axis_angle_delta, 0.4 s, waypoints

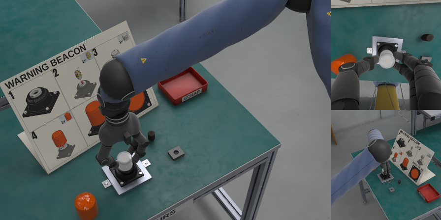R 723 44 82, 0 -1 -100, -3 -100 1, 35, tips 0 -29 176, 15 29 178, -15 28 178. Camera 89 351 1080, 54 -38 -75, -58 -81 -1

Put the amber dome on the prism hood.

position: -0.7 2.2 4.3; rotation: 0.99 -0.16 -0.05 0.1; gripper: 6.6; thumb: 0.0 -1.6 0.0; index: 0.0 1.5 0.0; middle: 0.0 1.6 0.0
